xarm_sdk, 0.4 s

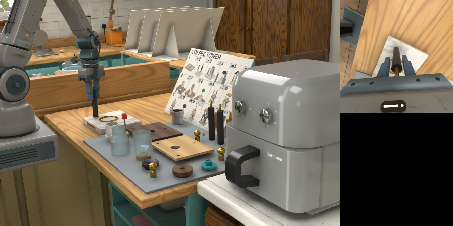R 414 217 1007, 0 0 -100, 85 53 1, 31. Base. Camera -154 -1482 1422, 46 85 -27, 87 -48 -5
arm.set_servo_cartesian([414.4, 216.9, 1006.9, 179.7, 0.0, 122.0])
arm.set_gripper_position(239)
base.move(0.0, 0.0, 0.0)

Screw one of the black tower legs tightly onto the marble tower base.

arm.set_servo_cartesian([414.5, 217.2, 1006.6, 180.0, 0.3, 173.9])
